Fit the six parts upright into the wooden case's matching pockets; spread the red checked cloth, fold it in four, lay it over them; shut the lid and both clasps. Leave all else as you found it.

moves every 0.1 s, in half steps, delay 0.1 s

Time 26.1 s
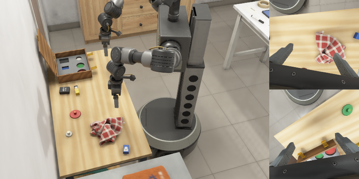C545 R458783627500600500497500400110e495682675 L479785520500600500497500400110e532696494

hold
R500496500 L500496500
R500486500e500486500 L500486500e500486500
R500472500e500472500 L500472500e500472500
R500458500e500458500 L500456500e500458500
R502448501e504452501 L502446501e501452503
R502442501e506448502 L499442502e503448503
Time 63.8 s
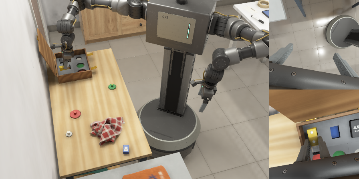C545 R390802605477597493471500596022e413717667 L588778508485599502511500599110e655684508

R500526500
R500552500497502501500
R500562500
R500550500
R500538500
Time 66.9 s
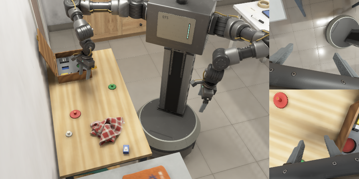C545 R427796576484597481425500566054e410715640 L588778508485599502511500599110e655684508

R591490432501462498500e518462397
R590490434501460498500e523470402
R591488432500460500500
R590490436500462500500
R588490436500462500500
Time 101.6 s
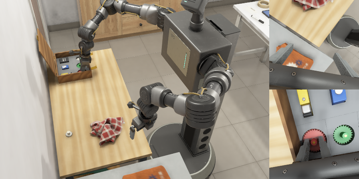C545 R414819612477597493472500596026e463720659 L511778460491599512578500562110e559685414

R500462494e499474502
R501430484e500458500
R498414460499498502500e494454487
R500426433499494504515e486464470
R497448405496490505500e478476451
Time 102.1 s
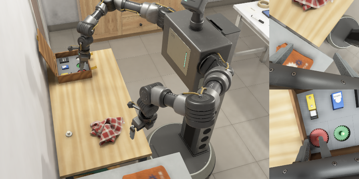C545 R414806607476597492471500596026e463713659 L511777461491599512578500562110e558684414

R498470388496488507500e473486435
R498486382496488507500
R499494380496488507500
R499498378496488507500
R499498378495488509500
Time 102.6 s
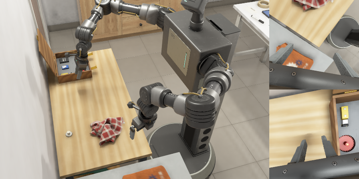C545 R413800580471595486462502592041e456710643 L511778460491599512578500562110e558684414

R499498378495488509500
R499498378495488509500e486504405
R499498380495490509500e491500403
R499498380495490509500
R499498378496488507500
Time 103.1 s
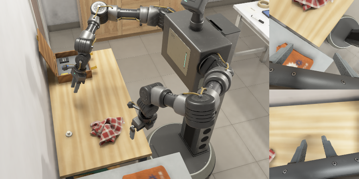C545 R412800550466592480453502588041e452711620 L511778460491599512578500562110e558684414

R499498378496488507500
R499498378495488509500
R499498378495488509500
R499498380497488510500
R499498378495490509500
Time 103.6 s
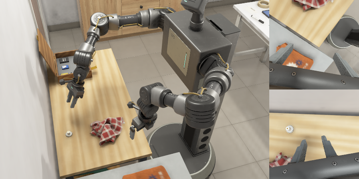C545 R412800520463589474444501583041e453715595 L511778460491599512578500562110e558684414

R501498379495490509500
R499500384495488509500
R499508403496490507500
R500518429498494506500
R498516460499496504500
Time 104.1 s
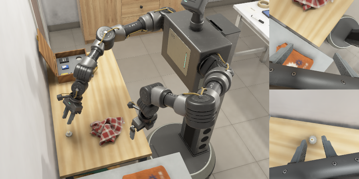C545 R411801492460586467437500578041e463720570 L511778460491599512578500562110e558684414

hold
hold
hold
hold
hold
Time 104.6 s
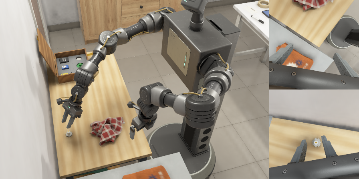C545 R411802489460585467436500577041e466723564 L511778460491599512578500562110e558684414

R500528500
R500558500
R502574501
R500566500
R500554500
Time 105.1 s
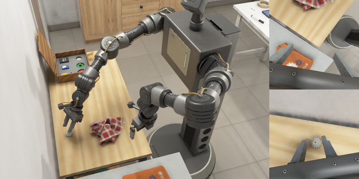C545 R411813489460585467436500577041e469730562 L511778460491599512578500562110e558685414

R500542500
R500522500
hold
hold
R500500500500500500460
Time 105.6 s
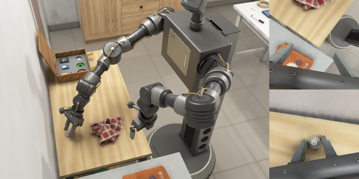C545 R411820489460585467436500577041e472736559 L511778460491599512578500562110e558684414

hold
hold
hold
hold
hold
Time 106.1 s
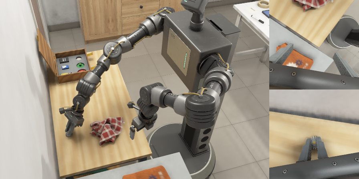C545 R411820489460585467436500577015e472737559 L511778460491599512578500562110e558685414

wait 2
R501462504
R501428511
R497406528
R497416547501502498500e451420566
R493430573500506500500
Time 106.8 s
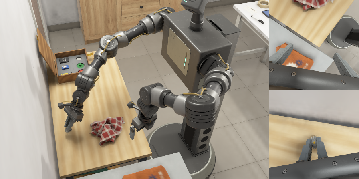C545 R411809491459585467436499577015e466727565 L511778460491599512578500562110e558685414

R493450594500508500500
R491472613501510498500
R492486617499510497500
R491496619501510498500
R491500619500508500500
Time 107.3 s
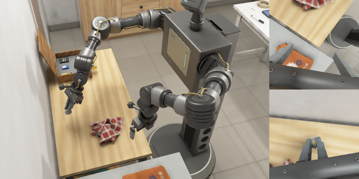C545 R410798513457585469441500581015e455715590 L511778460491599512578500562110e558685414

R491500619500508500500
R491500619500508500500
R493500620501510498500e497488602
R492500617501508498500e502490599
R492500617500508500500e506490599
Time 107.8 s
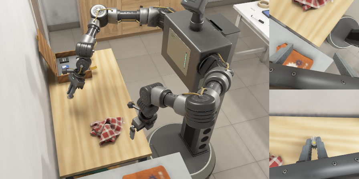C545 R408798542455585472447500585015e452713617 L511778460491599512578500562110e559685414

R491500619500508500500
R491500619500510500500
R492500617500508500500
R494502618500508500500
R494500616501508498500
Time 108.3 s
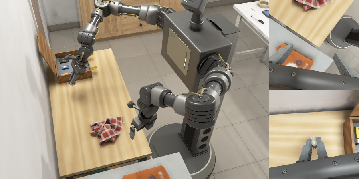C545 R406798571453585476454500589015e456712642 L511778460491599512578500562110e559685414

R492500617501510498500
R492500617500508500500e540496584
R491500619500508500500e543496581
R493498615500508500500
R492500617500510500500
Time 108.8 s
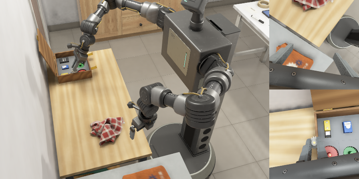C545 R405798600452585479460500592015e466712664 L511778460491599512578500562110e558684414

R492500617502510501500
R492500617502508501500
R493500615500508500500
R493500615500510500500
R493502613500510500500
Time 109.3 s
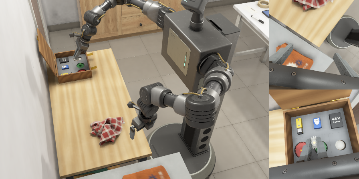C545 R403798629451585483467500594015e479714681 L511778460491599512578500562110e558684414

R495510595
R495520570500504500500
R497516537
R500508515
hold
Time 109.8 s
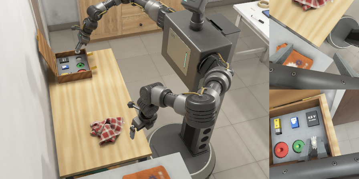C545 R402801650450585485471500596015e486716688 L511778461491599512578500562110e558684414

hold
hold
hold
hold
R499526497
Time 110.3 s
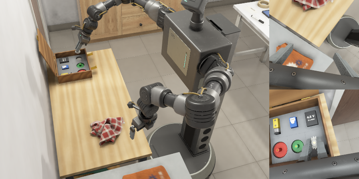C545 R402801650450585485472500596015e487716688 L511778460491599512578500562110e558684414

R499552497499502502500
R501562498e481510486
R500552500e487510488
R500536500
R503530499
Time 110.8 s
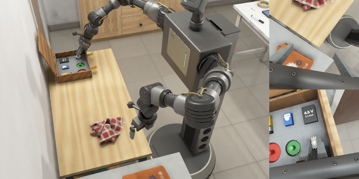C545 R402812650449585485472500596015e484718685 L511778460491599512578500562110e558685414

R500524500
R500522500
R500516500
hold
hold
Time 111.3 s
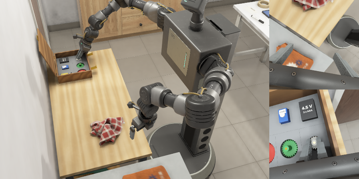C545 R402817650449585485472500596015e482721684 L511778460491599512578500562110e558685414

R502500501500500500511
hold
hold
hold
R501492498
R502462492
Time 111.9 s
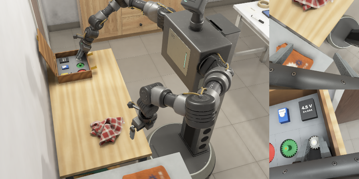C545 R402818650449585485472500596026e482721684 L511778460491599512578500562110e558685414

R509432484
R525420462501500496500
R540434439502500492508
R552458418504500489500
R557480407506500489500
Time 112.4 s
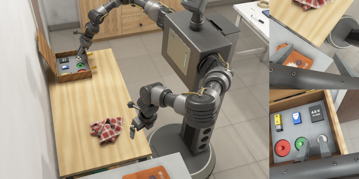C545 R407804643451586486472500596026e485716687 L511778461491599512578500562110e558685414

R563496401506500487500
R564502399504500487500
R566504397504500487500e443482436
R565504397504500489500
R564504399504500489500
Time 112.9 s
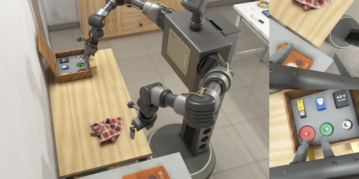C545 R421802619460591489473499596034e475713677 L511778460491599512578500562110e558684414

R563504401504500489500
R565504401506500489500
R565504401506500489500e444486387
R564504399504500489500e450486381
R564502399504502489500e457488377 L496504499502502501460
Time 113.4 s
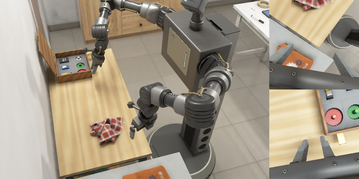C545 R437803594468594493473498596034e461711654 L511778460491599512578500562110e558684414

R566504399504502489500e466490371 L468518500513506506460
R563502401504500489500 L436534503523512514460
R563504401504500487500 L417546503530518518460
R564502399504500487500 L411548503532520519460
R566504399504500489500e502488368 L411546503532518519460
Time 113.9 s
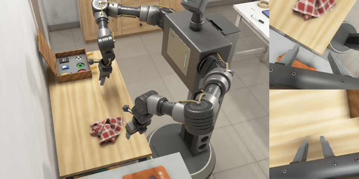C545 R452803569477597496473498596034e452708624 L501783461486596525583498556071e558693411

R565504401504500489500e511478367 L413546504532518519460e475562500
R563502401504500489500 L415544504533518521500
R563500401504500489500 L415544502533518521500
R565504401504500489500 L415546502532518519500
R565502401504500489500 L413544504532518519500
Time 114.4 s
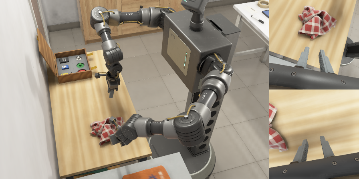C545 R468804544486599499473497596034e454706593 L480795462479583552591497542027e551709412

R563502401504500489500 L417544505532518519500
R563504401504500489500e551496392 L422546507530516518500
R562510404504500489500e556488398 L443548509520512515500
R558516411503500490500 L465550512512506510500
R544526436 L483550513505502504500
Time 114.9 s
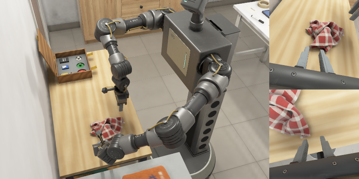C545 R483806520496600503473496596034e465707567 L461806463478564573596501528027e537727422

R524536466 L493546515
R508528488 L496532511
hold
hold
R500498500500500500500
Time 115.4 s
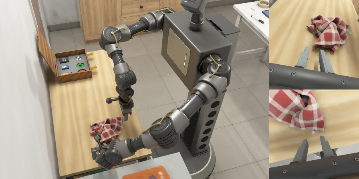C545 R489812511499600504473496596034e471712557 L459815465478562575596502527027e533735427

hold
hold
hold
hold
R504524506 L498508514500498500500
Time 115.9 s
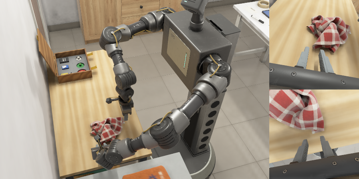C545 R489811511499600504473496596034e470712557 L459815465478562575596502527027e533735427

R510548509500498500500 L496518526500496500500
R510560509 L495524530
R503550505500496500500 L493518523
R493534502 L495514517
R484520497 L495512515
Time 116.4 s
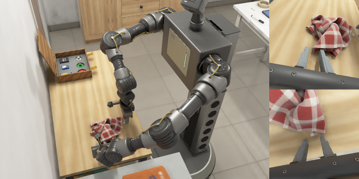C545 R490821512499600504471496596034e471720557 L458819470477562575596502529027e532738429

R479508493 L495512515
R479504493 L495512515
R485508495 L496510513
R492512499 L497508510
R500510500 L498506508
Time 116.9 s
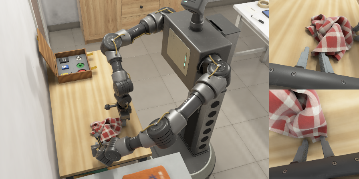C545 R486824511499600504471496596034e471722557 L457822474477562575596502529027e531741431

R500510500500500500492 L499504504500500500493
R499510502 L498502499
R499510502500500500484 L497500497500500500486
R498510506
R499510504500500500491 L496500501500500500494
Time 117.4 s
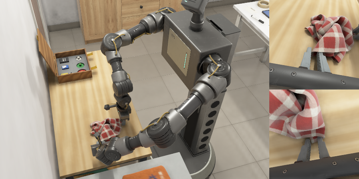C545 R486824511498600504471496596019e471722557 L457822475476562575596502529013e530741432

L494500500
R498510506501500498494 L494502498500500500495
R498510506501500498494
R501510504 L496502499
hold
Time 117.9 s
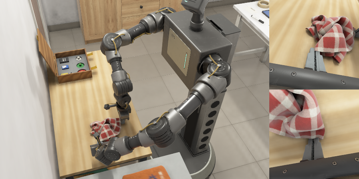C545 R485824512499600504471496596003e470722558 L456822475476562575596502529002e530741433

hold
hold
hold
R501508504 L500498500
R501506504 L498496499
R501504504 L498494499
